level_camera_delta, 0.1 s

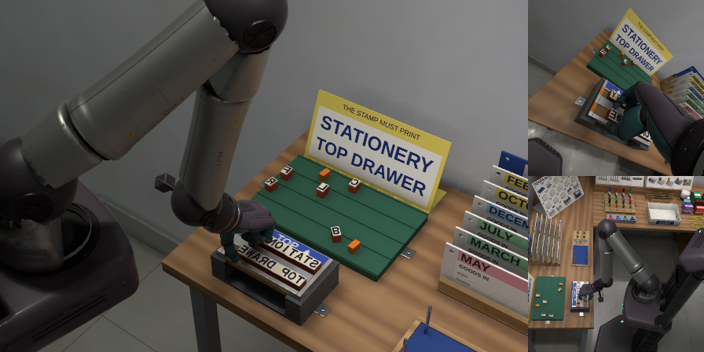R -61 1023 947, 0 100 -1, 63 1 78, 19, tips 15 22 124, 16 69 125, 7 44 67, -10 41 59, -21 40 53. Base. Camera 1087, -2 67 74, 100 3 0

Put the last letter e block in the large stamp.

R500500500500500500499t500501500i500502501m500500506r500500504l500499504 B500500500
